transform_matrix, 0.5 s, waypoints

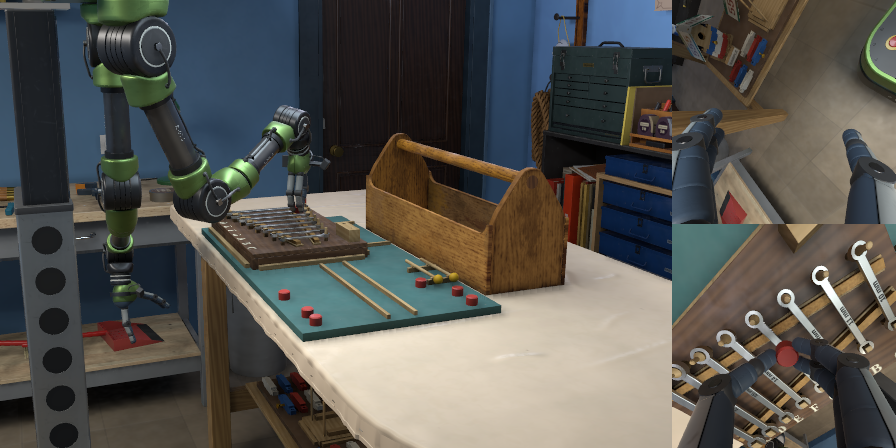R 521 67 1074, -4 -5 -100, -58 -81 6, 15, tips 0 -15 145, 12 17 146, -12 17 146. L 161 452 664, 54 2 -84, -74 -47 -49, 126, tips 0 75 145, 12 -74 147, -12 -74 147. Base. Camera -150 -1919 1528, 35 91 -23, 93 -36 0
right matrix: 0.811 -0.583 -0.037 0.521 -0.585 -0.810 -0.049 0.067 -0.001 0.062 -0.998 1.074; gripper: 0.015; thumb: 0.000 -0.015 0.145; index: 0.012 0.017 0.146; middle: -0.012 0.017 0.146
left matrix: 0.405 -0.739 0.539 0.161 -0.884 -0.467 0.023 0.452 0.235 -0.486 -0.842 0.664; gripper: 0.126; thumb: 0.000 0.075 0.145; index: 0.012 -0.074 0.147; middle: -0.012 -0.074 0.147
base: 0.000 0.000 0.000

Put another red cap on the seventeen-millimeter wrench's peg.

right matrix: 0.812 -0.583 -0.031 0.579 -0.584 -0.810 -0.043 0.191 0.000 0.053 -0.999 1.076; gripper: 0.000; thumb: 0.000 -0.004 0.140; index: 0.012 0.009 0.143; middle: -0.012 0.006 0.143
left matrix: 0.404 -0.745 0.530 0.161 -0.884 -0.467 0.016 0.451 0.236 -0.475 -0.848 0.664
